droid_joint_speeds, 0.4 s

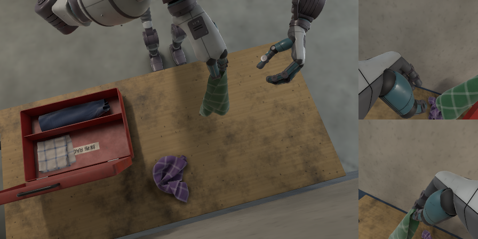R joints 128 25 -62 80 65 -86 55, 869 -11 1401, 13 25 -96, 99 0 13, 0, tips 21 52 154, 30 65 156, 6 62 153. L joints 103 61 -68 100 90 -33 67, 844 197 1191, 15 -87 -47, -99 -17 0, 35, tips 22 -30 153, 30 -86 154, 6 -86 154. Torso joints 444. Base. Camera 1165 -187 2020, -29 6 -96, 30 95 -4

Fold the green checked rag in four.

[0.00, 0.00, 0.00, 0.00, 0.00, 0.00, 0.00, 1.00, 0.000, 0.000, 0.000, 0.000, 0.000, 0.000, 0.000, 0.000, 0.000, 0.00, 0.00, 0.00, 0.00, 0.00, 0.00, 0.00, 0.70, 0.000, 0.000, 0.000, 0.000, 0.000, 0.000, 0.000, 0.000, 0.000, 0.000, 0.000, 0.000, 0.000]
